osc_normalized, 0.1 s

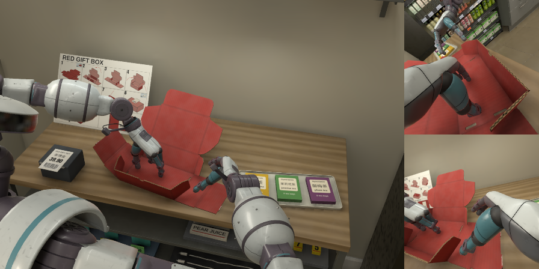R 724 -184 84, 3 73 -68, 100 4 9, 106, tips 21 -5 154, 30 121 155, 6 121 155. L 715 52 22, 1 0 -100, -3 100 0, 52, tips 21 -8 153, 22 -108 155, 9 -54 93. Base. Camera -255 -677 1057, 72 38 -59, 48 -88 2

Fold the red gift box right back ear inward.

[-0.002, 0.055, -0.054, 0.000, 0.000, 0.000, -0.76, 0.000, 0.028, 0.006, 0.000, -0.021, 0.003, 0.000, -0.016, 0.001, 0.000, 0.000, 0.000, 0.000, 0.000, 0.000, 0.17, 0.000, 0.000, 0.000, 0.000, 0.000, 0.000, 0.000, 0.000, 0.000, 0.000, 0.000, 0.000]
